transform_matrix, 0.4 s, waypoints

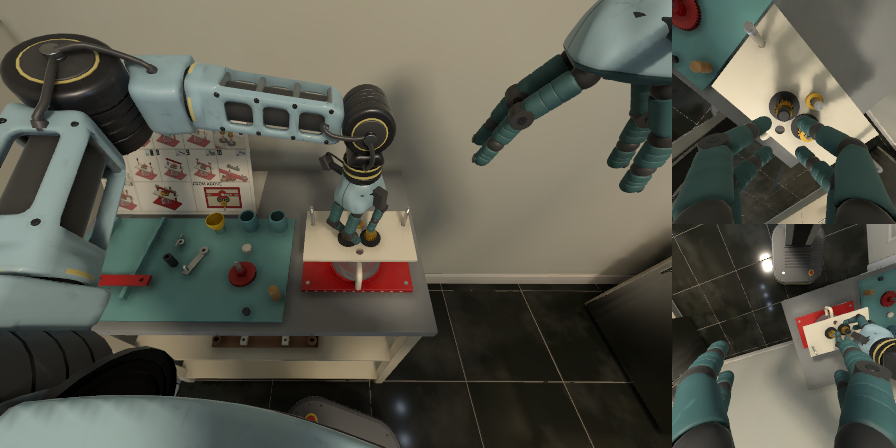R 403 -119 420, 0 0 -100, 0 100 0, 112, tips 19 -66 131, 19 66 131, -19 66 131, -19 -66 131. L 439 80 183, 0 0 -100, 88 -47 0, 25, tips 19 21 131, 19 -21 131, -19 -21 131, -19 21 131. Base. Camera 126 23 585, 60 19 -78, 30 -95 0
right matrix: -1.000 0.000 -0.002 0.403 0.000 1.000 -0.001 -0.119 0.002 -0.001 -1.000 0.420; gripper: 0.112; thumb: 0.019 -0.066 0.131; index: 0.019 0.066 0.131; middle: -0.019 0.066 0.131; ring: -0.019 -0.066 0.131
left matrix: 0.467 0.884 0.001 0.439 0.884 -0.467 -0.004 0.080 -0.003 0.002 -1.000 0.183; gripper: 0.025; thumb: 0.019 0.021 0.131; index: 0.019 -0.021 0.131; middle: -0.019 -0.021 0.131; ring: -0.019 0.021 0.131
base: 0.000 0.000 0.000

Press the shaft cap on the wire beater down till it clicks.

right matrix: -1.000 0.000 -0.003 0.403 0.000 1.000 -0.001 -0.119 0.003 -0.001 -1.000 0.420
left matrix: 0.457 0.885 -0.085 0.442 0.863 -0.465 -0.197 0.082 -0.214 0.017 -0.977 0.172; thumb: 0.019 0.020 0.131; middle: -0.019 -0.020 0.131; ring: -0.019 0.020 0.131
